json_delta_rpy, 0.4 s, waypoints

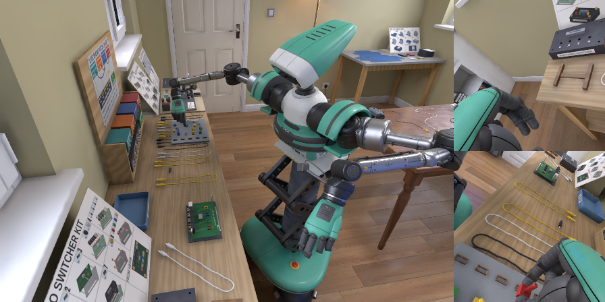R 351 -584 97, -12 4 -99, 40 92 -1, 4, tips 15 32 124, 16 58 126, 6 45 63, -10 42 56, -22 42 51. L 420 430 203, 1 0 -100, -92 -39 -1, 22, tips 15 -28 124, 24 -65 125, 7 -65 125, -10 -40 66, -21 -39 59. Base. Camera 855 728 805, -43 -72 -54, -86 51 1

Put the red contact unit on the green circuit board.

{"right": {"position": {"x": 62.6, "y": 138.1, "z": 6.9}, "rotation": {"roll": 0.0, "pitch": 0.1, "yaw": -19.2}, "grip": 0.00, "thumb": {"thumb_x": 1.2, "thumb_y": 14.1, "thumb_z": -4.0}, "index": {"index_x": 2.8, "index_y": -14.6, "index_z": -5.5}, "middle": {"middle_x": 0.0, "middle_y": 0.1, "middle_z": -0.1}, "ring": {"ring_x": 0.2, "ring_y": -0.1, "ring_z": 0.1}, "little": {"little_x": 0.6, "little_y": -0.5, "little_z": 0.6}}, "left": {"position": {"x": 0.1, "y": 0.2, "z": -0.3}, "thumb": {"thumb_x": 0.1, "thumb_y": 0.2, "thumb_z": 0.0}, "index": {"index_x": 0.0, "index_y": 0.7, "index_z": 0.0}, "little": {"little_x": 0.3, "little_y": 0.0, "little_z": 0.0}}, "base": {"forward": 0.0, "left": 0.1, "turn_left": 0.0}}
